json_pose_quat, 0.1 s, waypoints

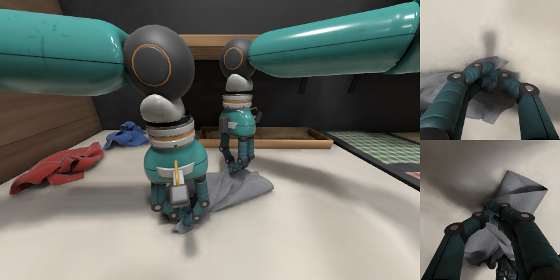R 494 -61 35, -4 -3 -100, -78 -63 5, 0, tips 0 -5 146, 12 4 147, -12 3 148. L 374 44 18, 1 -4 -100, -20 98 -4, 0, tips 0 8 146, 12 -1 146, -12 -1 146. Base. Head 0 25. Camera 200 0 245, 91 0 -42, 0 -100 0
{"right": {"position": [0.494, -0.061, 0.035], "rotation": [0.021, 0.902, -0.430, -0.011], "gripper": 0.000, "thumb": [0.000, -0.005, 0.146], "index": [0.012, 0.004, 0.147], "middle": [-0.012, 0.003, 0.148]}, "left": {"position": [0.374, 0.044, 0.018], "rotation": [0.003, -0.103, 0.994, -0.020], "gripper": 0.000, "thumb": [0.000, 0.008, 0.146], "index": [0.012, -0.001, 0.146], "middle": [-0.012, -0.001, 0.146]}, "base": [0.000, 0.000, 0.000], "head": [-0.001, 0.438]}

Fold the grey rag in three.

{"right": {"position": [0.481, -0.074, 0.050], "rotation": [0.009, 0.871, -0.491, -0.007], "thumb": [0.000, 0.022, 0.129], "index": [0.012, -0.017, 0.136], "middle": [-0.012, -0.020, 0.135]}, "left": {"position": [0.377, 0.048, 0.034], "rotation": [0.005, -0.215, 0.976, -0.019], "thumb": [0.000, -0.017, 0.130], "index": [0.012, 0.019, 0.135], "middle": [-0.012, 0.018, 0.136]}, "head": [-0.002, 0.448]}
